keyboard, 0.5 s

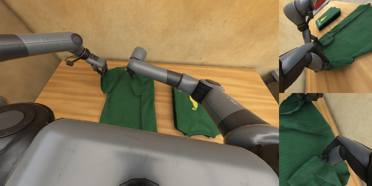R -51 553 433, 14 97 -20, -57 24 79, 0, tips 16 40 123, 24 50 125, 6 50 125, -13 48 121. L -246 485 404, -9 100 0, -100 -9 -2, 0, tips 16 -39 124, 24 -51 125, 6 -50 125, -13 -48 121. Base. Head 9 62. Camera 642, 0 88 47, 100 0 0

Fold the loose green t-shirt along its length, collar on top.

R> a20 f28 w8 k3 e4 l2
